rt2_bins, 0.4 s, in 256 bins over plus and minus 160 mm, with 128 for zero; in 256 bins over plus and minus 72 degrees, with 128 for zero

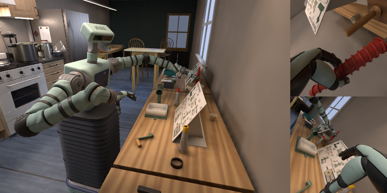R 395 -263 257, 19 43 -88, 46 75 47, 81, tips 13 -10 103, 18 89 104, 3 90 105. L 749 464 249, 94 26 -22, -27 96 0, 21, tips 14 -22 104, 20 -56 105, 9 -56 104. Base. Camera 670 -936 598, -24 90 -37, 96 27 2

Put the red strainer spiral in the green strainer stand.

0 128 128 128 128 128 128 0 128 128 128 128 128 128 128 128 128 123 118 161 128 128 128 233 128 128 128 128 128 128 128 128 128 128 128 128
